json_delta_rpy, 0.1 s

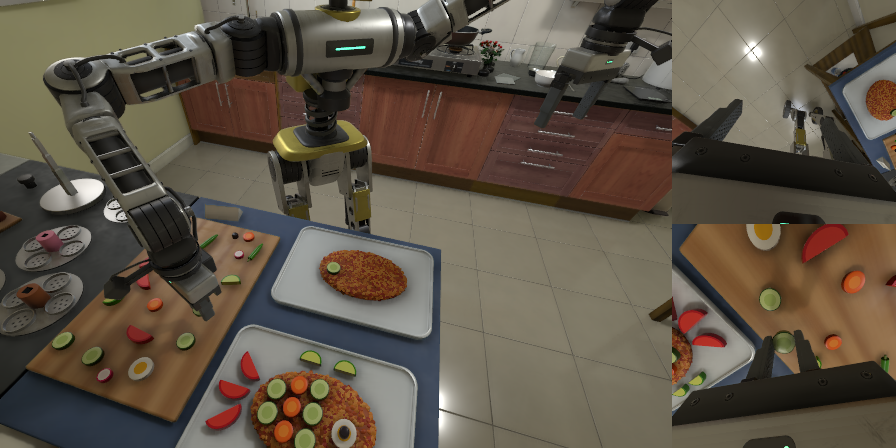R 413 -433 861, 0 0 -100, -89 -45 0, 28. L 439 322 1122, 0 0 -100, 0 -100 0, 110. Base. Camera 776 -356 1357, -65 34 -68, 42 90 5

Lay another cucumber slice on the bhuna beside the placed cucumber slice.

{"right": {"position": {"x": -0.4, "y": 4.9, "z": 2.6}, "grip": 0.25}}
